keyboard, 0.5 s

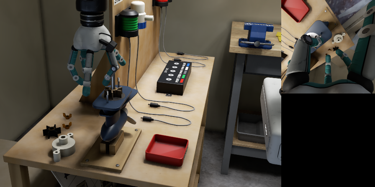R -119 364 878, -1 100 0, -94 -1 34, 50, tips 0 -33 147, 113 -37 129, 19 27 147, -19 27 147, -113 -37 129. Base. Camera 606, 1 42 91, 100 -2 0

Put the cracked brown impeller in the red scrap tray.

> d44 f15 w39 e1
